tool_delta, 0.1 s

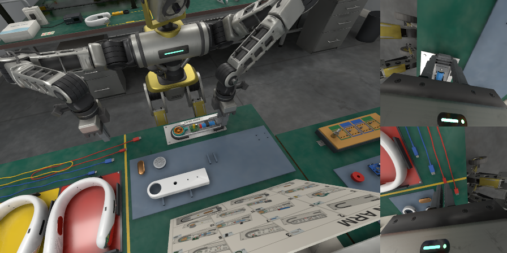R -321 471 358, 0 100 0, -26 0 97, 6. L 98 545 483, 0 100 0, 25 0 -97, 37. Base. Camera 1325, -5 77 63, 100 6 0

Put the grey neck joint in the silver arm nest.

R500500500500500500502 L500500502500500500494 B500500500
